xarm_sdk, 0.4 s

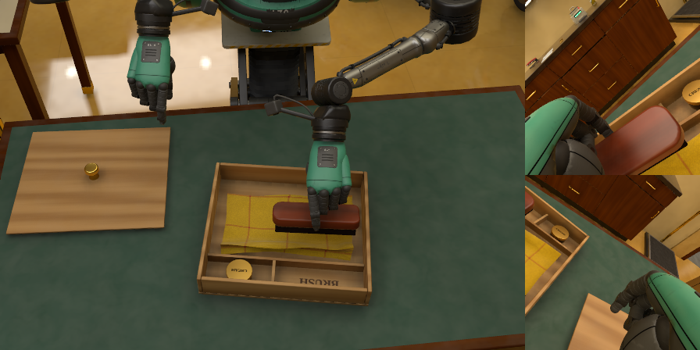R 478 -246 203, 1 0 -100, 99 -12 1, 34, tips 15 13 125, 15 80 125, 6 43 74, -10 40 66, -21 39 59. L 683 29 117, 21 -1 -98, -97 13 -21, 30, tips 14 -16 124, 14 -77 125, 6 -45 62, -10 -43 56, -22 -42 51. Base. Camera 1313 -103 1008, -63 3 -78, 5 100 0
right.set_servo_cartesian([477.8, -246.2, 203.2, 179.7, -0.1, 82.9])
right.set_gripper_position(300)
right.move_thumb(14.7, 12.8, 124.5)
right.move_index(14.7, 80.1, 125.4)
right.move_middle(5.9, 43.3, 74.4)
right.move_ring(-9.9, 40.0, 65.8)
right.move_little(-21.1, 39.4, 59.2)
left.set_servo_cartesian([683.2, 28.6, 117.1, -168.2, 1.0, -97.6])
left.set_gripper_position(265)
left.move_thumb(14.1, -16.1, 124.3)
left.move_index(13.5, -76.6, 125.2)
left.move_middle(6.2, -45.4, 62.5)
left.move_ring(-9.7, -42.7, 55.8)
left.move_little(-22.0, -41.9, 51.0)
base.move(0.0, 0.0, 0.0)

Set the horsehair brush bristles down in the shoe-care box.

right.set_servo_cartesian([477.7, -246.2, 203.1, 179.7, -0.1, 82.9])
right.set_gripper_position(295)
right.move_thumb(14.8, 12.9, 124.5)
right.move_middle(5.7, 43.5, 74.5)
right.move_ring(-10.0, 39.9, 65.7)
right.move_little(-21.5, 39.6, 58.7)
left.set_servo_cartesian([754.7, 30.2, 105.6, -165.7, 1.2, -99.5])
left.set_gripper_position(128)
left.move_thumb(15.9, -45.9, 116.5)
left.move_index(18.2, -47.0, 117.4)
left.move_middle(6.2, -44.6, 62.9)
left.move_ring(-9.9, -42.2, 56.3)
left.move_little(-21.7, -41.9, 51.0)
base.move(0.0, -0.1, 0.0)
